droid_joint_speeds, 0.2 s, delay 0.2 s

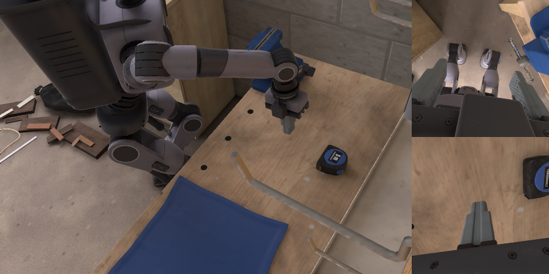R joints -14 134 -3 88 -47 72 -48, 410 -509 90, 5 -4 -100, 70 -71 7, 0. L joints 133 3 -102 70 134 -97 65, 404 -3 204, 0 0 -100, 0 -100 0, 94. Torso joints 260. Camera 195 -1254 974, 0 66 -75, 98 -16 -14

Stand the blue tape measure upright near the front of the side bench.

[-0.20, -0.05, 0.23, -0.34, -0.02, 0.23, 0.32, 0.57, 0.00, 0.00, 0.00, -0.01, 0.00, 0.00, 0.00, 0.00, 0.000]
